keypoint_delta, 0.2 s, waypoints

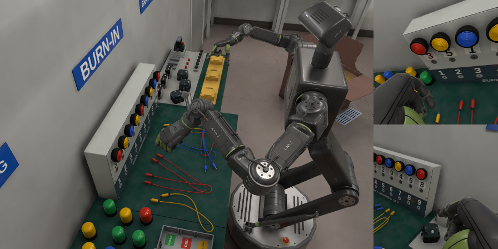R 171 795 1388, -25 83 -50, -95 -31 -2, 72, tips 15 -12 123, 16 105 124, 6 44 75, -10 40 66, -21 39 60. L -61 807 768, -6 99 16, 93 0 37, 13, tips 17 -26 107, 18 -65 108, 6 -44 73, -10 -40 66, -21 -40 59. Base. Camera 1030, 0 67 74, 100 -1 0

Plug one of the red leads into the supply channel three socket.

R500500500496499500504502500t500500500i500500500m500500500r500500500l500500500 L492528501481498508494498504t501494498i501504498m500500500r500500499l500500500
